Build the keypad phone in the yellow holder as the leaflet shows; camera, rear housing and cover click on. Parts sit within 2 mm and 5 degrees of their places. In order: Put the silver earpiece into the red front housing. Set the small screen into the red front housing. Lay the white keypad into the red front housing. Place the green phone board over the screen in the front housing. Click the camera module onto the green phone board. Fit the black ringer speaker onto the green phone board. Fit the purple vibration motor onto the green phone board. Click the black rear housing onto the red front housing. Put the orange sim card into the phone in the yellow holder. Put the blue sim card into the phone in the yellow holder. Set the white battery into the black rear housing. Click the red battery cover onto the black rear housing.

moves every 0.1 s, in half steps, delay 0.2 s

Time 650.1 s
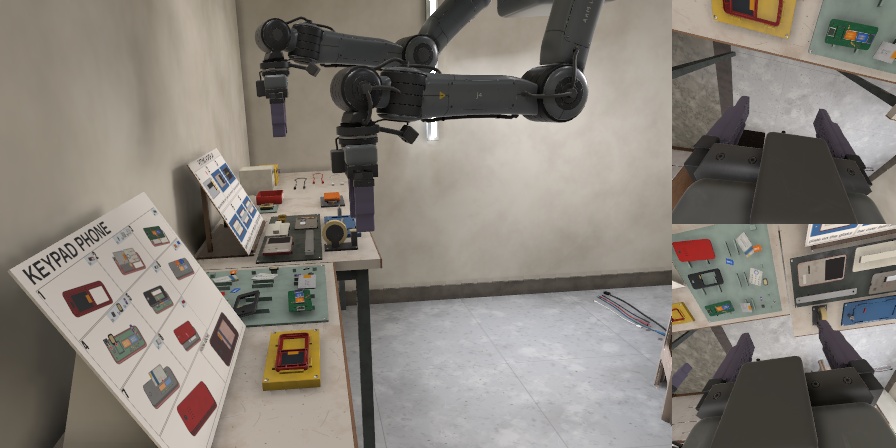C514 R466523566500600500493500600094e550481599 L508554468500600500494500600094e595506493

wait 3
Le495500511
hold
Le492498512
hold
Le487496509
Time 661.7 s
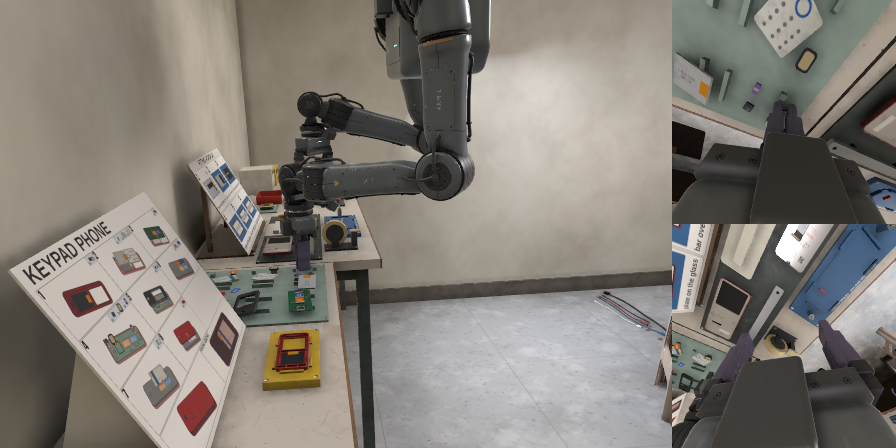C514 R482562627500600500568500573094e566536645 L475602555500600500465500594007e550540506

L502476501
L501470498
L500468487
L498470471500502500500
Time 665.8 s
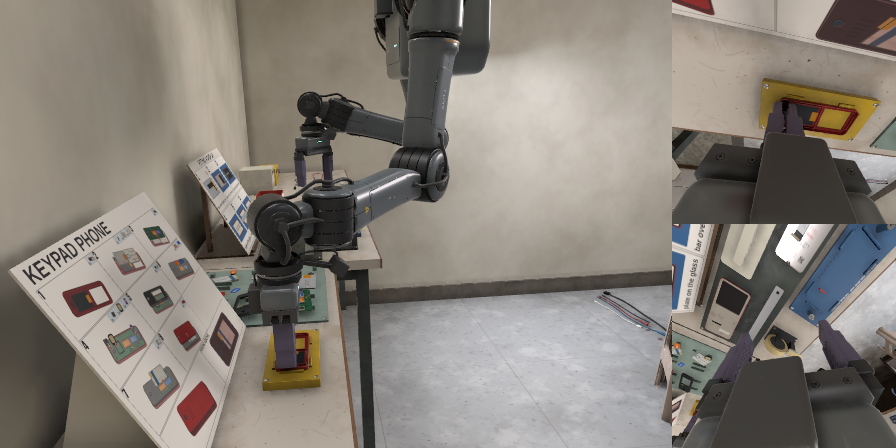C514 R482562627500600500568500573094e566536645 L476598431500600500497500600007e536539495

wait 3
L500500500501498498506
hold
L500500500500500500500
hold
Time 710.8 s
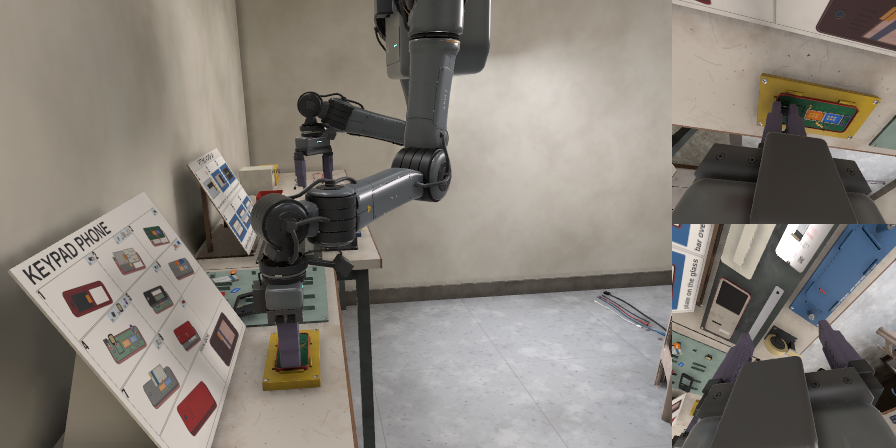C514 R482562627500600500568500573094e566536645 L478598432500600500495500600010e537539497

hold
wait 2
L500492500
L501482503
L498478514500496500500
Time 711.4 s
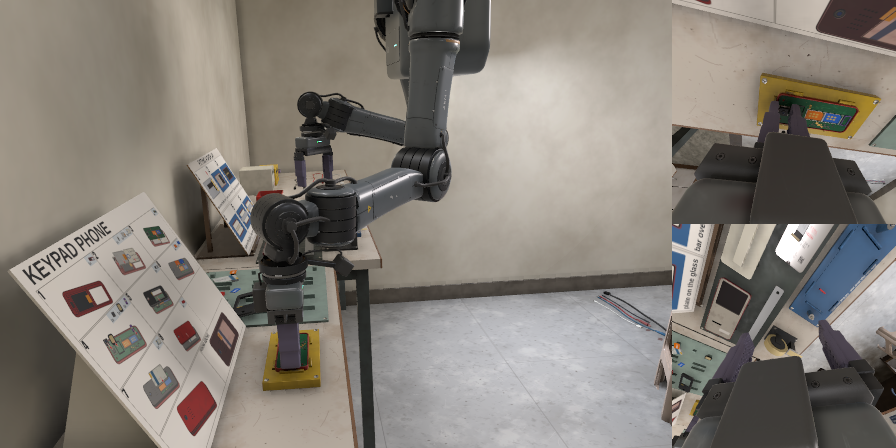C514 R482562627500600500568500573094e566536645 L478598432500600500495500600016e537539497

L495480529500490500513
L490484555500480500500
L486490582500470500500
L483496602500460500500
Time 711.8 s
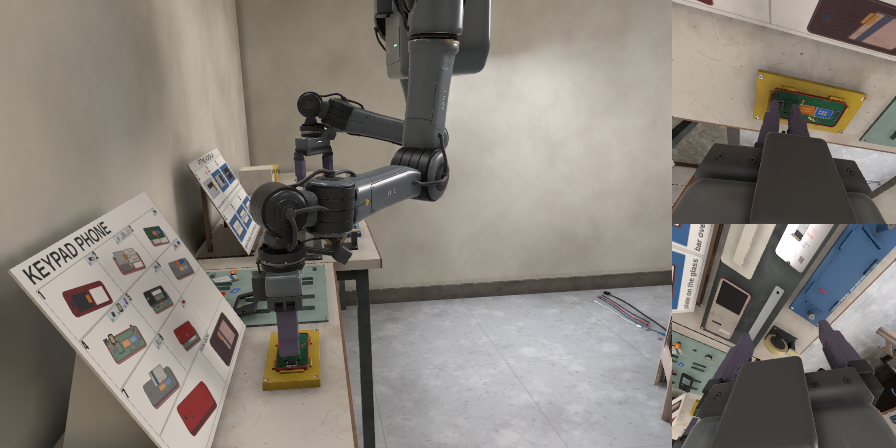C514 R482562626500600500568500573094e566536645 L477593435500600500492500600016e537539501

L482500615500456500500
L480500619500456500500
L480500619500454500500
L480500619502454501500
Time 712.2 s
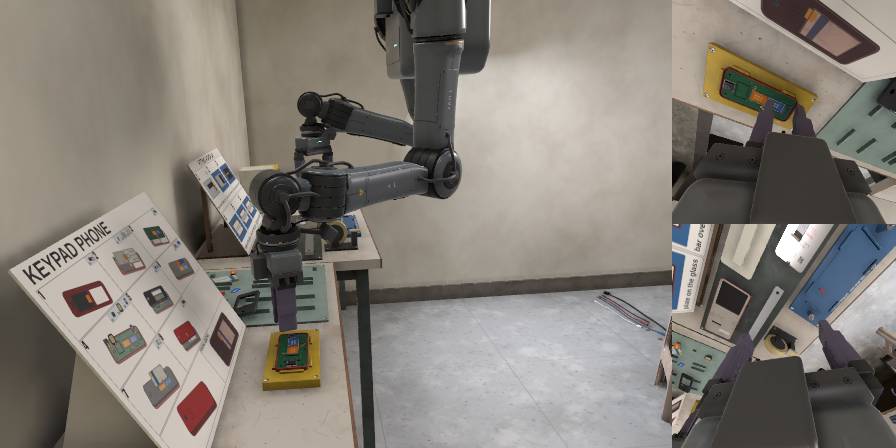C514 R482562627500600500568500573094e566536645 L474592456500600500465500594029e546540510

L480502619502454501500
L479502620502454501500
L480500619500454500500
L479498620500454500500
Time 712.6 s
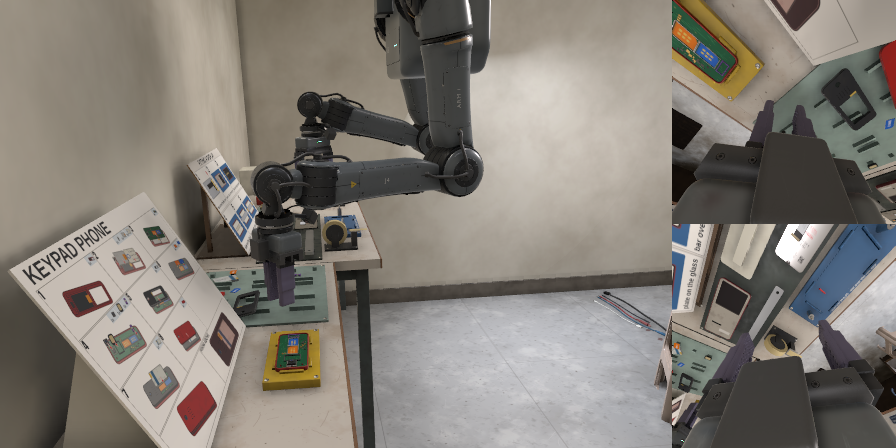C514 R482562627500600500568500573094e566536645 L469592483500600500435500576029e556540510

L479500620502456501500
L477500620502456501500
L477500620502454501500
L478500618502454501500
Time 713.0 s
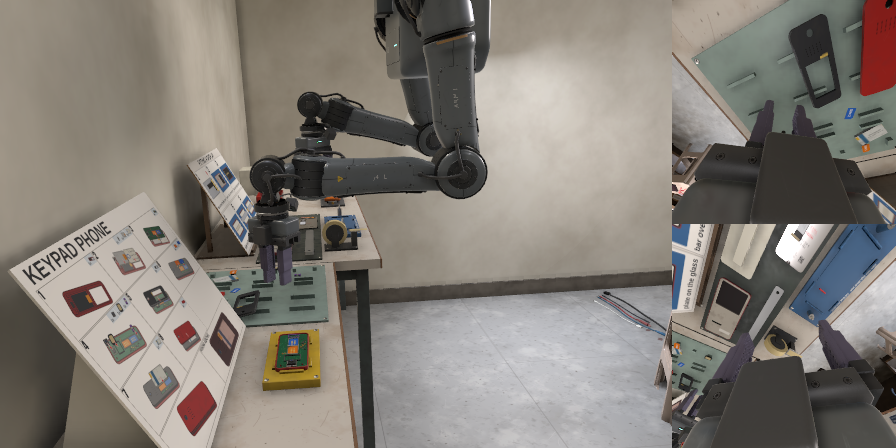C514 R482562626500600500568500573094e566536645 L465592509500600499413500549029e555540504

L481502617503456499500
L481504606501460498500
L484508592500464500500
L489514566502474501500
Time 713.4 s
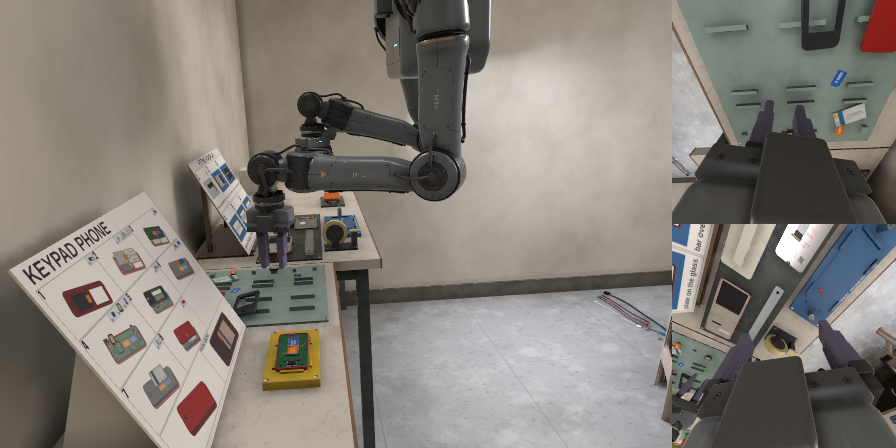C514 R482562626500600500568500573094e566536645 L460592535500600500401500517029e545540504

L495518540502486501500
L497516516500494500500
L498510504
hold
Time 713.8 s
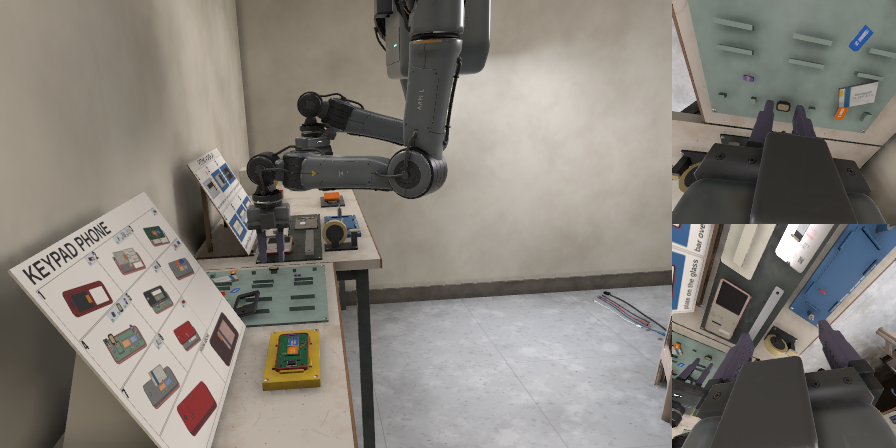C514 R482562627500600500568500573094e566536645 L458595550500600500400500497029e537539509

hold
hold
hold
L500504500
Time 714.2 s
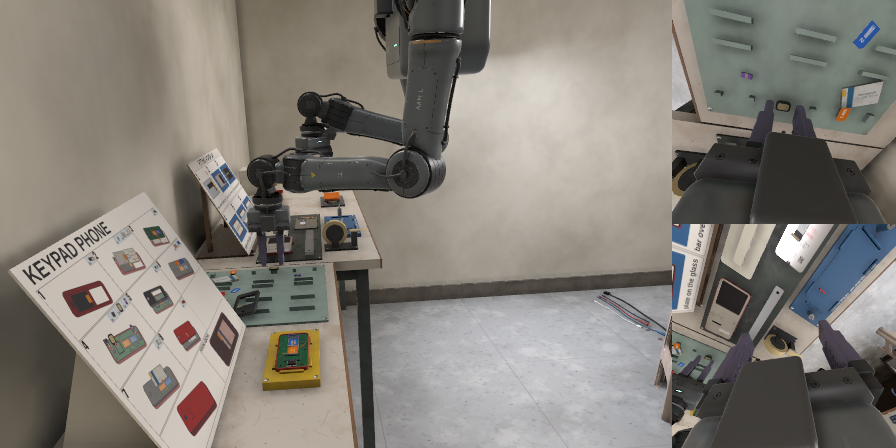C514 R482562627500600500568500573094e566536645 L458596551500600500400500496029e537539510

L501510498
L503512499
L502510501
L500508500
L498506499
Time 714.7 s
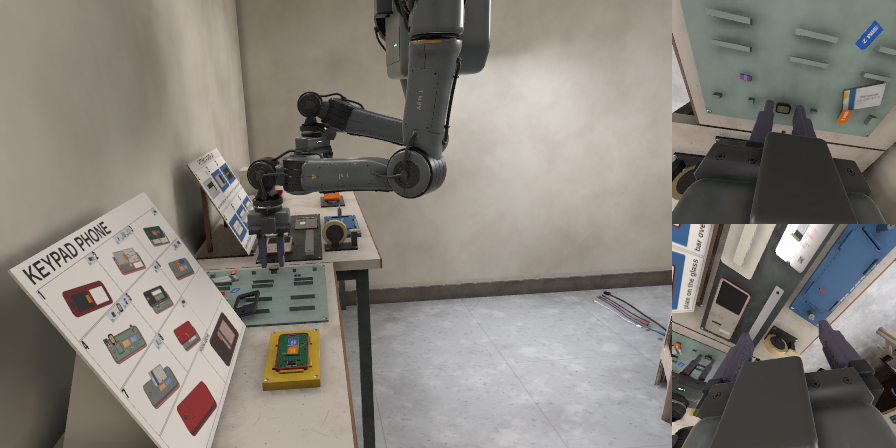C514 R482562627500600500568500573094e566536645 L458598551500600500400500496029e537539510

hold
hold
L500500500
hold
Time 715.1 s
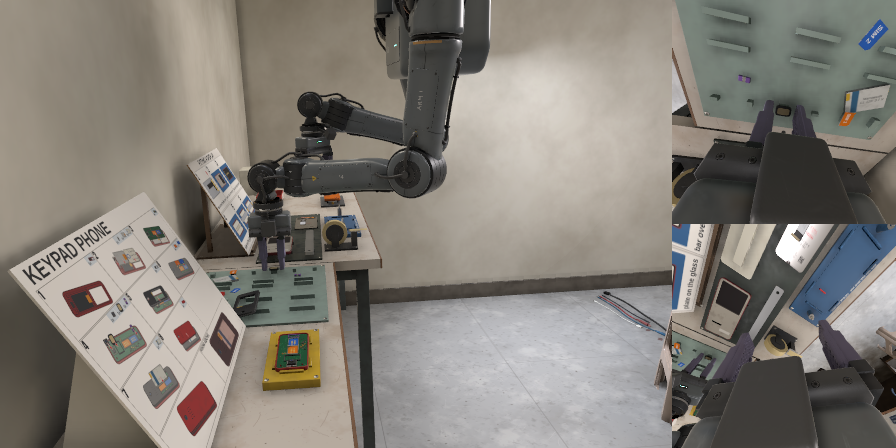C514 R482562627500600500568500573094e566536645 L458599551500600500400500496029e537539511

L500500500500500500490
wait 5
L500494500
L500488500
L500480500
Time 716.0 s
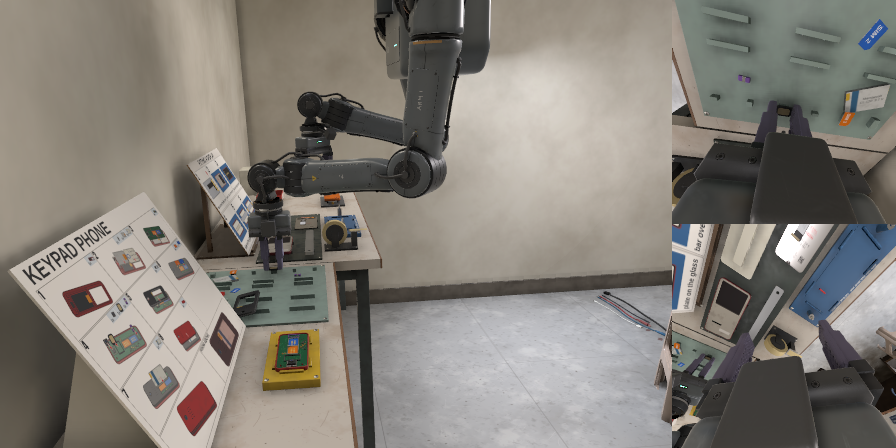C514 R482562627500600500568500573094e566536645 L458599551500600500400500496021e537539511

L501476498
L503476488
L506478472
L509484447e532504479
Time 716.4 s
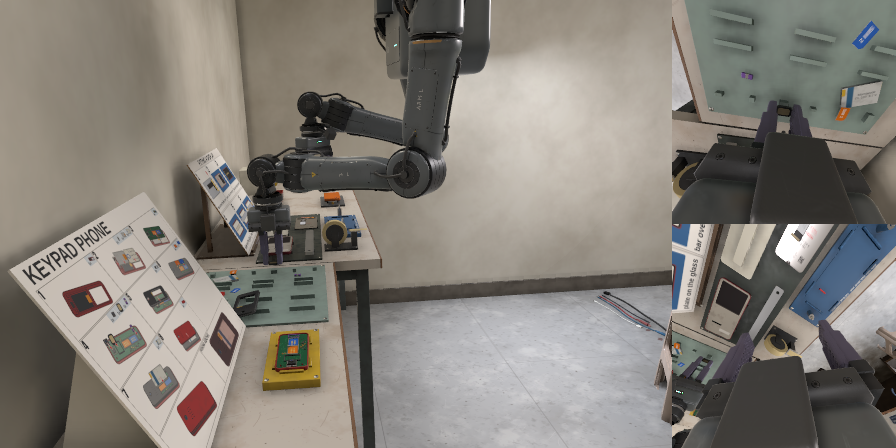C514 R482562627500600500568500573094e566536645 L458595551500600500400500496021e537539509

L514490423e543504478
L518496400e549502476
L519498389e551500480
L519500388e550498488
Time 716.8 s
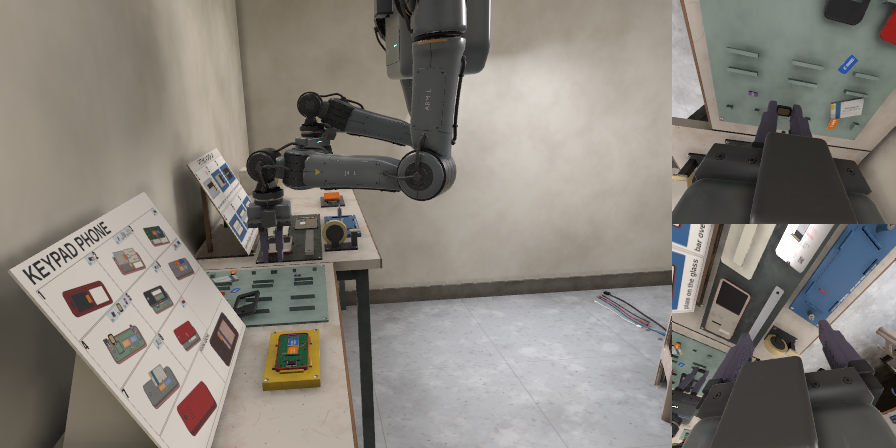C514 R482562627500600500568500573094e566536645 L460591540500600500400500496021e543540505

L520502386500500500500e544498496
L518502385
L518500385
L520500386
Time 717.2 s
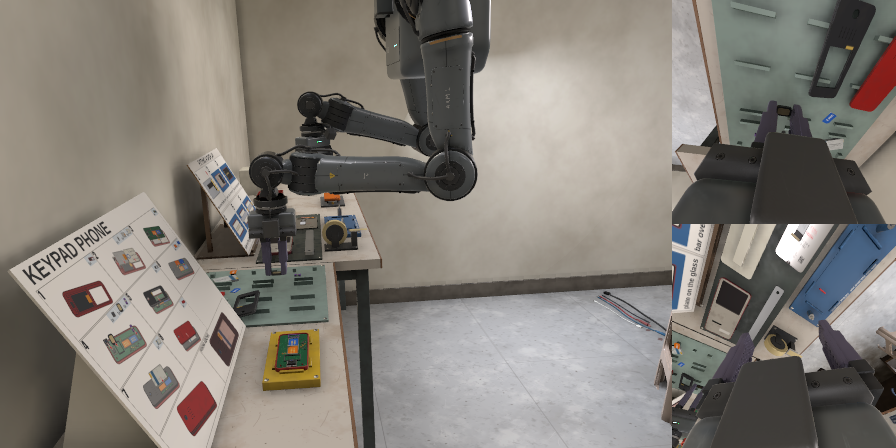C514 R482562627500600500568500573094e566536645 L464591515500600500400500496021e553540503

L520500386
L518500385
L518500387
L518500385
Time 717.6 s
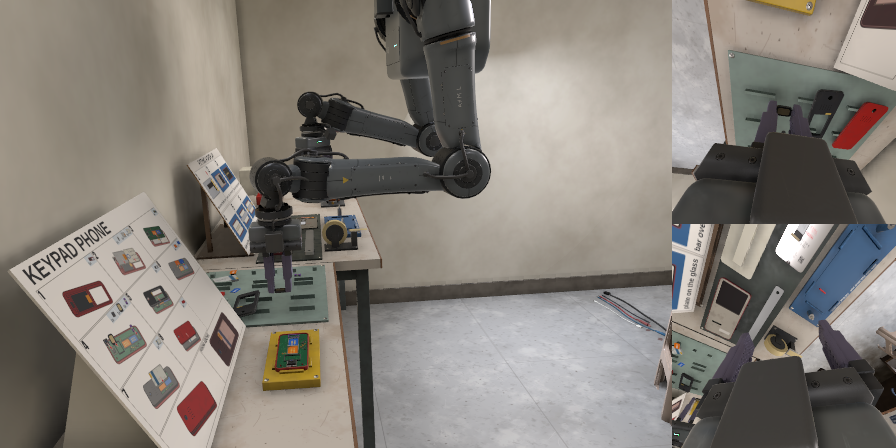C514 R482562627500600500568500573094e566536645 L469591490500600501400500496021e557540506

L518500385
L518500385
L518500387
L517504398
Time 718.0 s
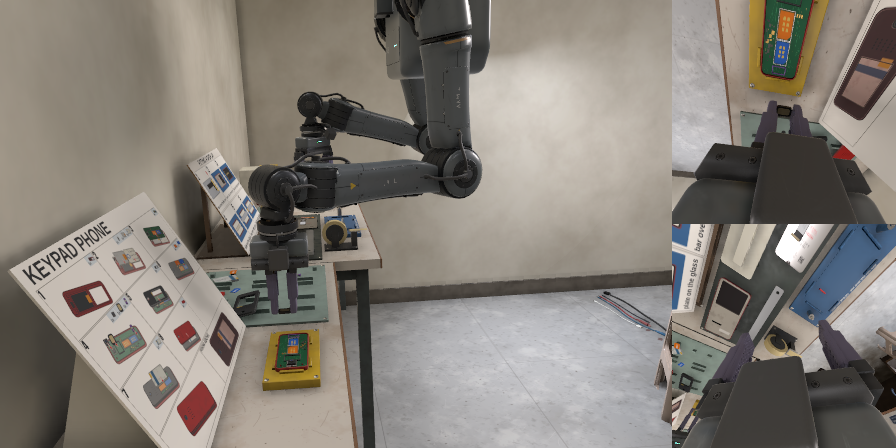C514 R482562627500600500568500573094e566536645 L473591464500600501400500496021e552540507

L515508412
L511514439
L506516463
L502514486
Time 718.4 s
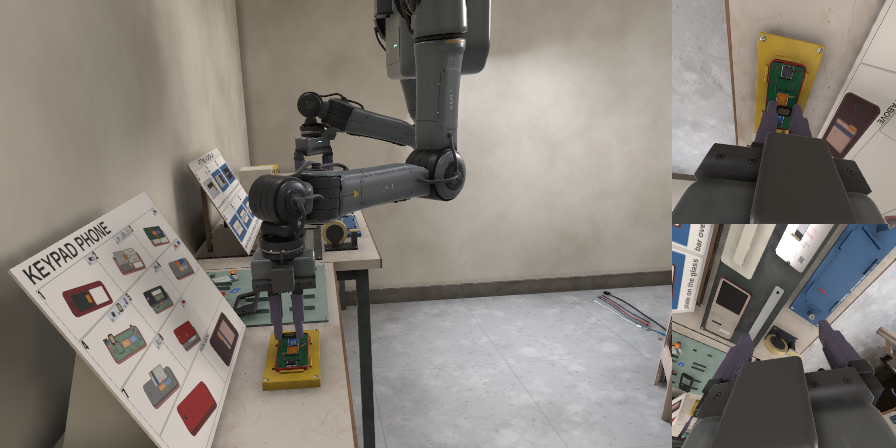C514 R482562626500600500568500573094e566536645 L477592442500600501400500496021e544540502

L500508496
hold
hold
hold
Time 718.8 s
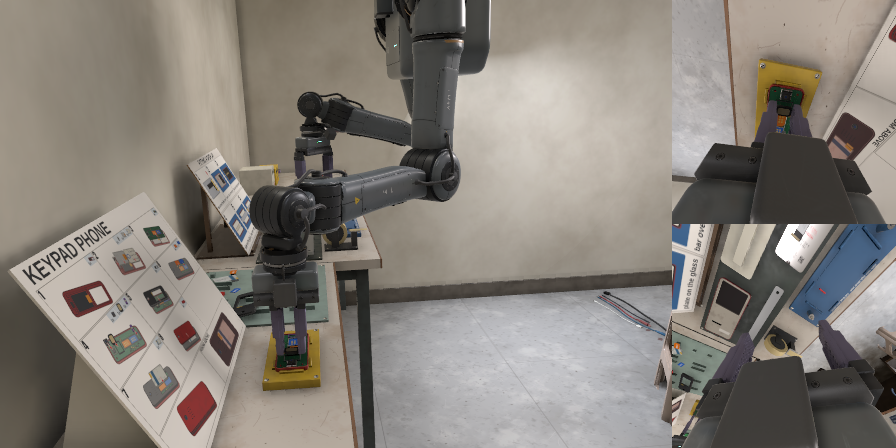C514 R482562627500600500568500573094e566536645 L478595437500600500400500496021e542540500

L500504500
L500508500
L499510502
L499508502
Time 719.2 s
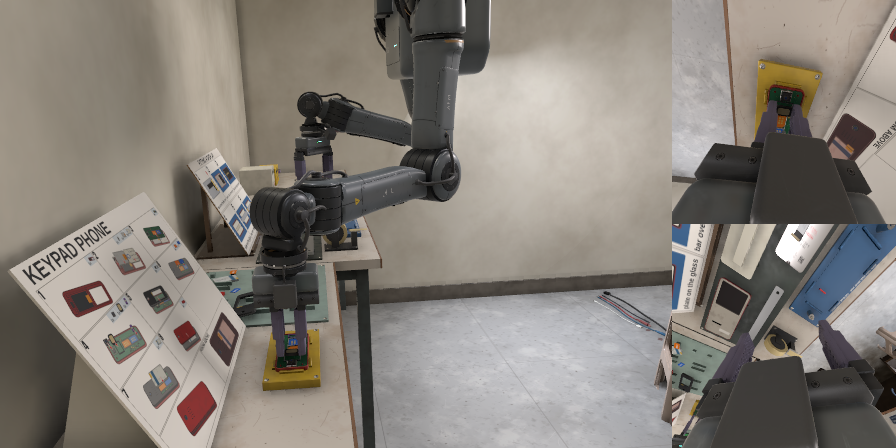C514 R482562627500600500568500573094e566536645 L478596437500600500400500496021e542540500

L500506500
hold
L500502500
hold
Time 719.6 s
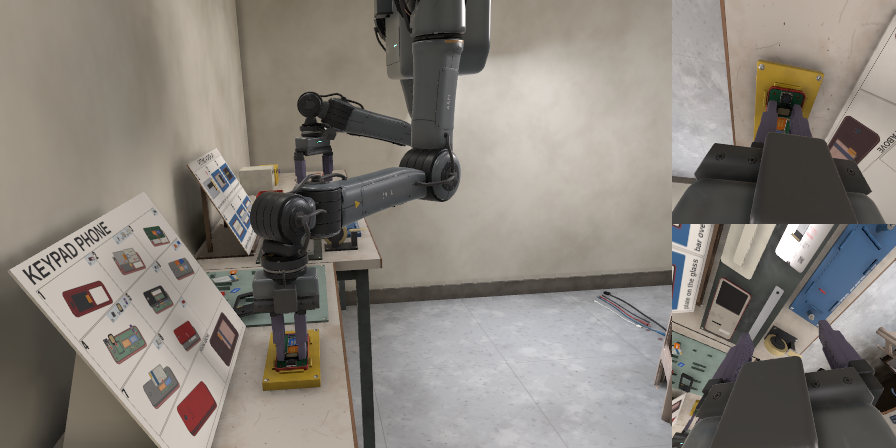C514 R482562627500600500568500573094e566536645 L478597437500600500400500496021e542540501

hold
hold
L500500500500498500506
hold
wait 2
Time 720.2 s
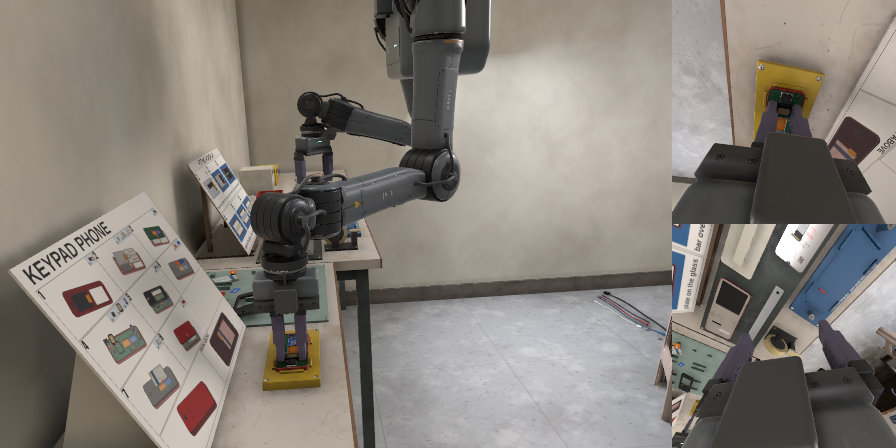C514 R482562627500600500568500573094e566536645 L478598437500600500400500495021e542540501

hold
hold
hold
hold
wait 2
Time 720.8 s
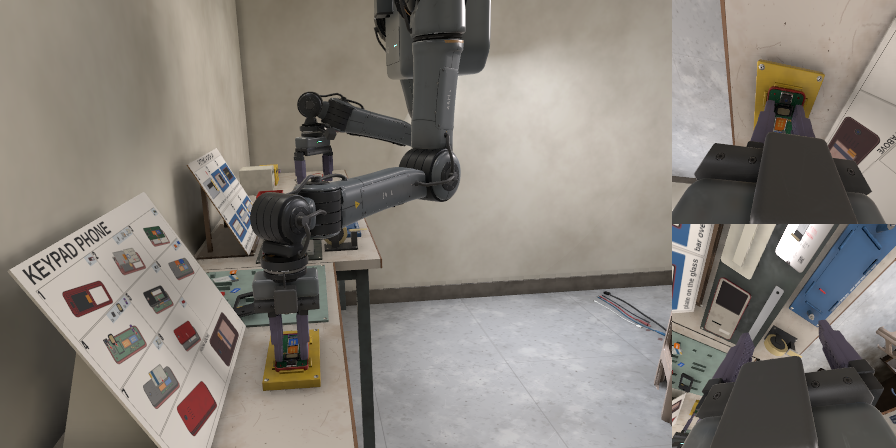C514 R482562627500600500568500573094e566536645 L478598437500600500400500495027e542540501

L500490500
L501482503
L499478513
L497480530500502500495
L498484556
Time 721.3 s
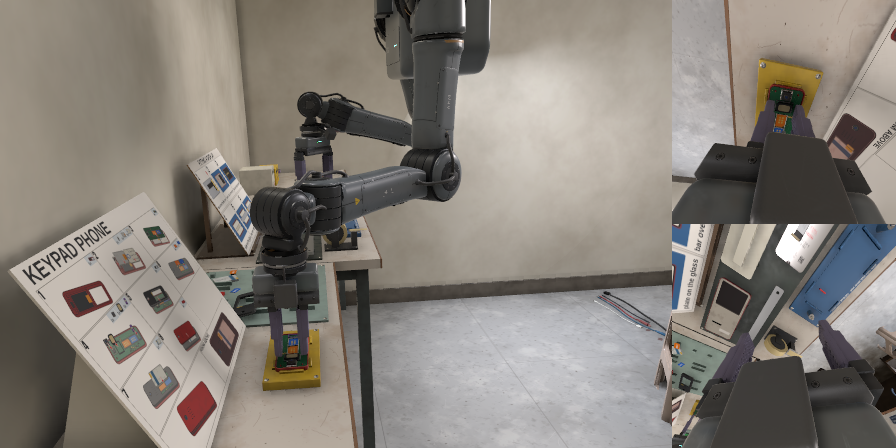C514 R482562626500600500568500573094e566536645 L478595437500600500400500495027e542540501

L498490581500502500500
L496496602500502500500
L494500616500502500500
L493500620502504501500
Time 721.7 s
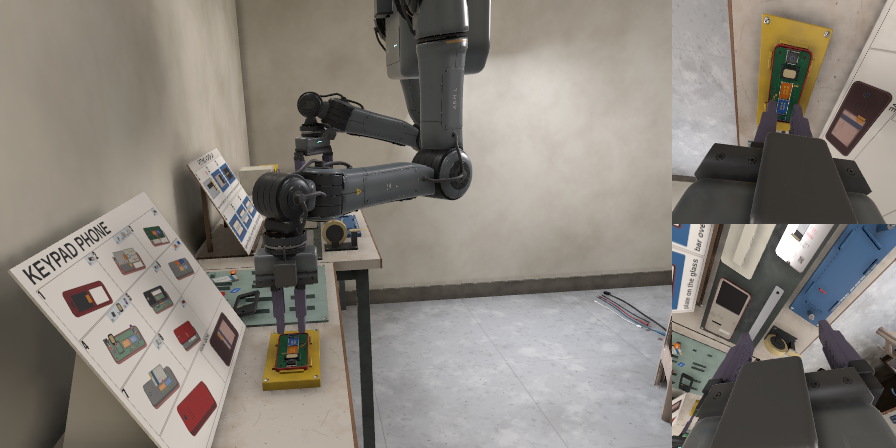C514 R482562627500600500568500573094e566536645 L477592451500600499400500497022e548540505

L493500620
L493500620500502500500
L495500619500502500500
L495500619502504501500
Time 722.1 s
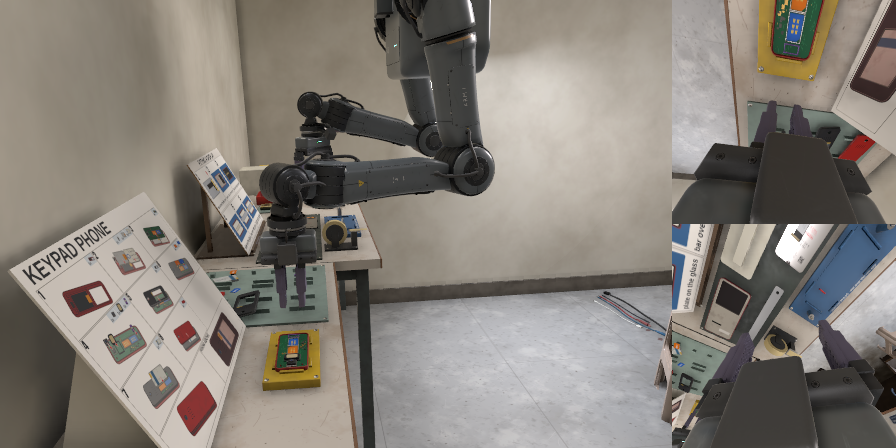C514 R482562627500600500568500573094e566536645 L475592478500600500400500499022e559539509

L493500620e508498484
L491500619501502498500e494500480
L493500620501504498500e482502478
L493500620
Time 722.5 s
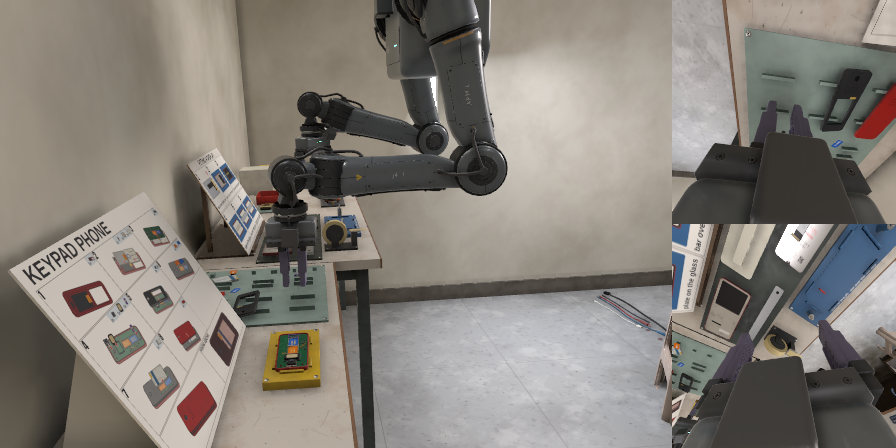C514 R482562627500600500568500573094e566536645 L474592505500600500400500501022e565538504

L492502617502502501500
L490506606502502501500
L493512590500502500500
L495520564500502500500
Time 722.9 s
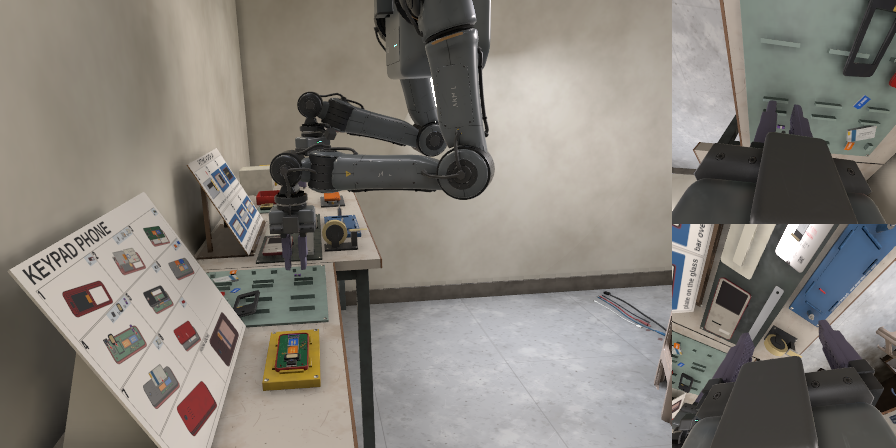C514 R482562627500600500568500573094e566536645 L473592531500600500400500503022e559539499

L496524538
L499518517
L499510506
hold
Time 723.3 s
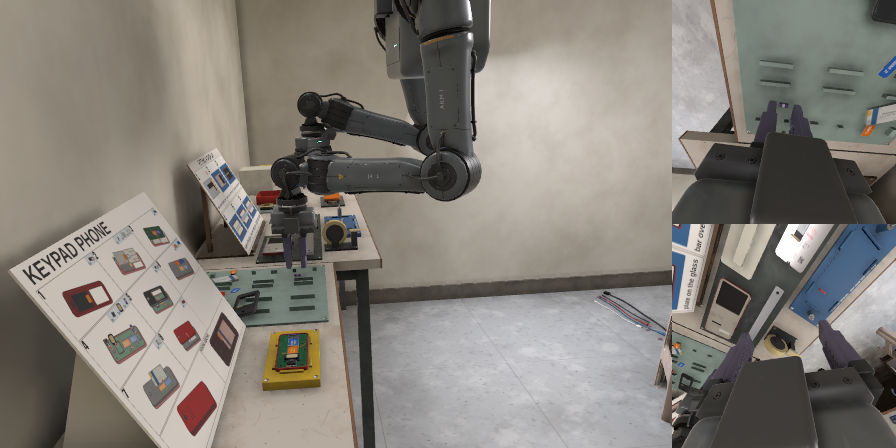C514 R482562627500600500568500573094e566536645 L472596543500600499400500504022e552540501

hold
hold
L499506497
L499514497
L500516500
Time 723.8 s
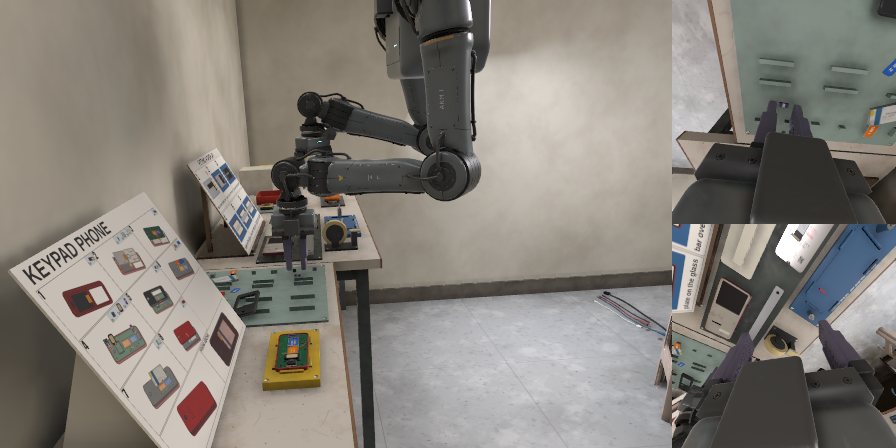C514 R482562627500600500568500573094e566536645 L472597543500600500400500504022e552540502

L500514500
L500512500
L500508500
hold
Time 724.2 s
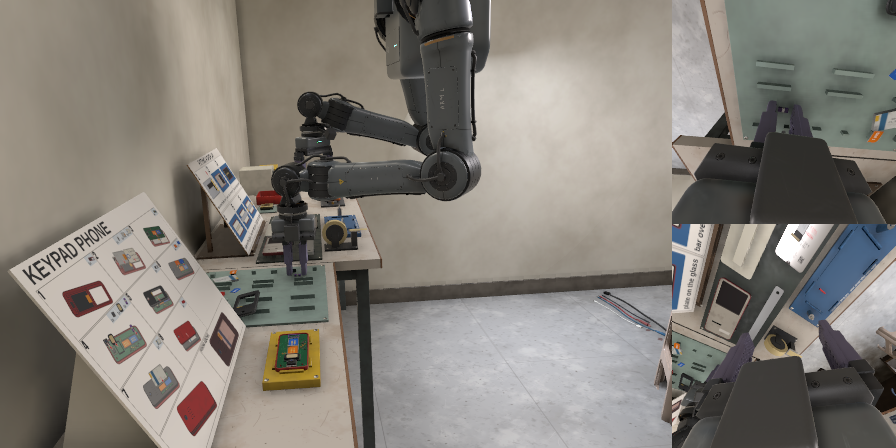C514 R482562627500600500568500573094e566536645 L472601543500600500400500504022e552540503

hold
hold
L500500500500500500490
hold
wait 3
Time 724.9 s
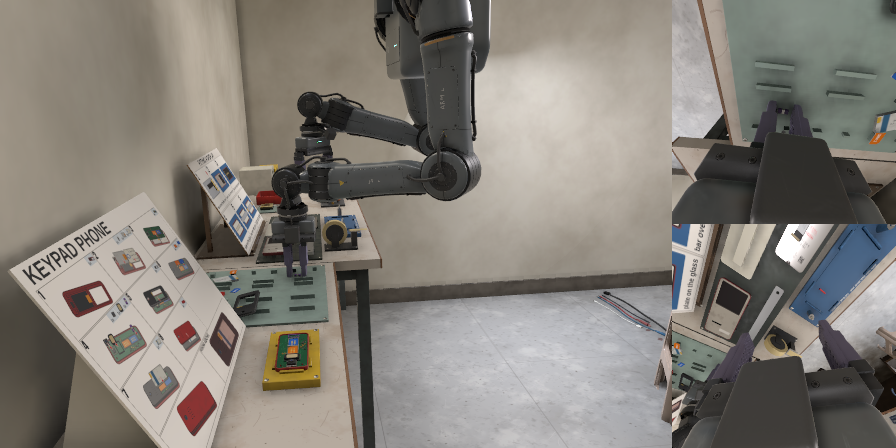C514 R482562627500600500568500573094e566536645 L472601543500600500400500504022e552540503

hold
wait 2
L500492500
L500484500
L500476500
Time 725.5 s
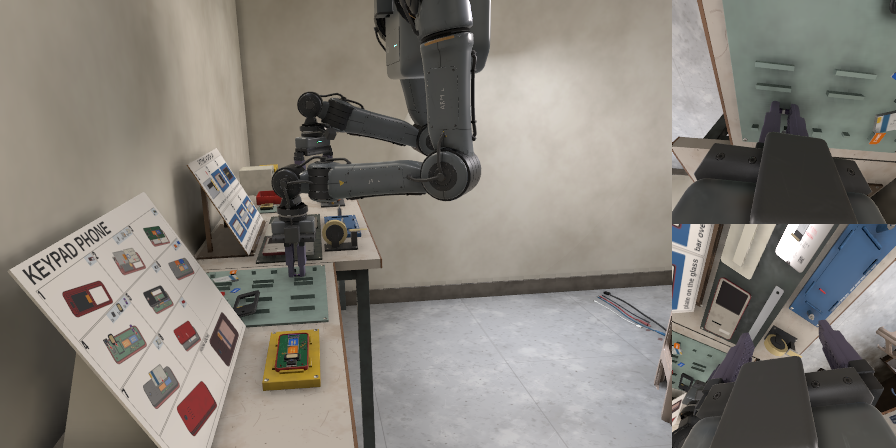C514 R482562627500600500568500573094e566536645 L472601543500600500400500504014e552540503

L501470498
L501468487
L502472472
L502480448
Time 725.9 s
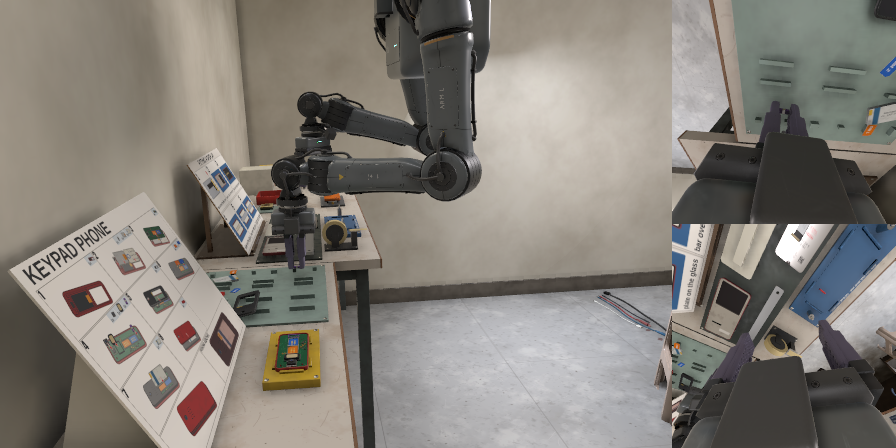C514 R482562627500600500568500573094e566536645 L472596543500600500400500504014e552540501

L504486425500498500500
L505494403500496500500
L507500391
L506500388500498500500
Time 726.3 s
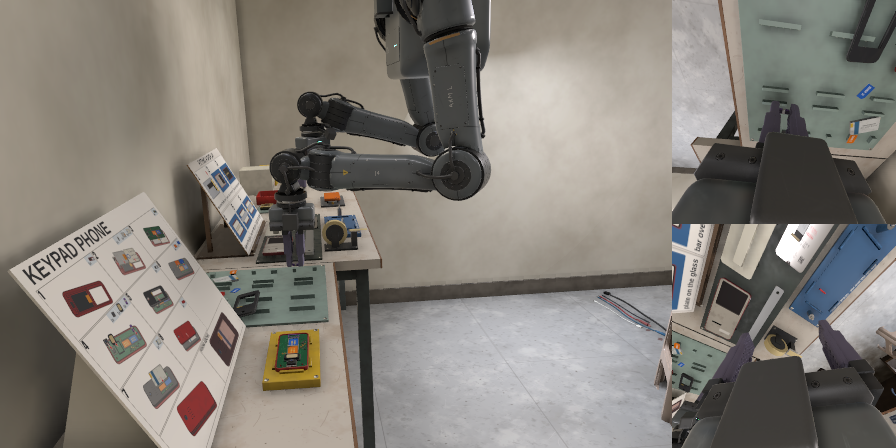C514 R482562627500600500568500573094e566536645 L473591529500600500400500503014e557539499

L506500388500496500500
L506500388
L504500387498496499500
L504500387
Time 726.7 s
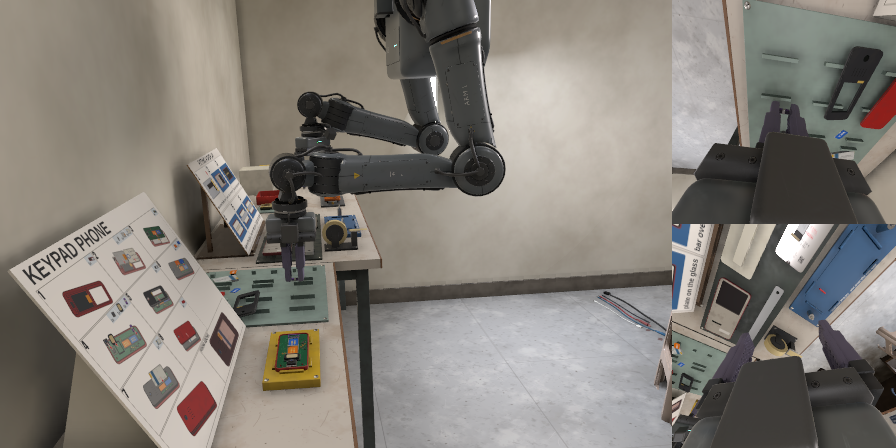C514 R482562627500600500568500573094e566536645 L474591505500600501400500500014e564538503

L505500385498498499500
L506500388499496502500
L505500390499496502500
L503506400498498499500
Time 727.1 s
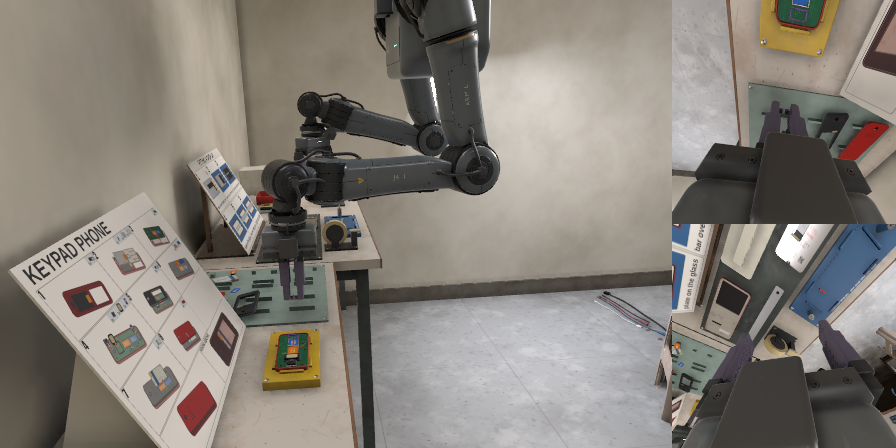C514 R482562627500600500568500573094e566536645 L476591480500600501400500498014e562539508

L501510412498498499500
L501514436
L501518465
L500514485
